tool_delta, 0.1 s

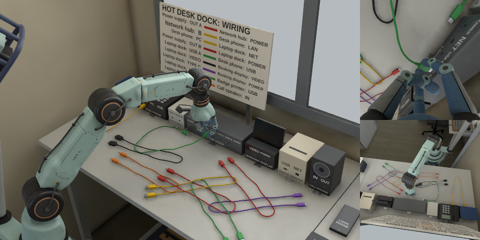R 25 1096 1441, 6 100 6, 66 -9 75, 22, tips 0 28 102, 14 5 148, -13 5 148. Base. Camera 1179, -4 58 81, 100 7 0

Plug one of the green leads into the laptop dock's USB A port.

R503500501500500500485t500500499i476498488m524498488 B500500500
